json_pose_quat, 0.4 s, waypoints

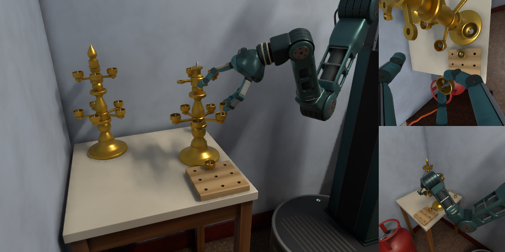R 576 77 974, 52 -20 -83, -65 54 -54, 71, tips 0 -80 153, 11 7 153, -33 19 153. Base. Camera 893 815 1252, -25 -88 -41, -96 29 -3
{"arm": {"position": [0.576, 0.077, 0.974], "rotation": [0.196, -0.428, 0.855, -0.218], "gripper": 0.071, "thumb": [0.000, -0.080, 0.153], "index": [0.011, 0.007, 0.153], "middle": [-0.033, 0.019, 0.153]}, "base": [0.000, 0.000, 0.000]}

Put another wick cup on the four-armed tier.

{"arm": {"position": [0.609, 0.011, 1.059], "rotation": [0.154, -0.255, 0.919, -0.258], "gripper": 0.057, "index": [0.008, 0.005, 0.151], "middle": [-0.029, 0.017, 0.152]}}
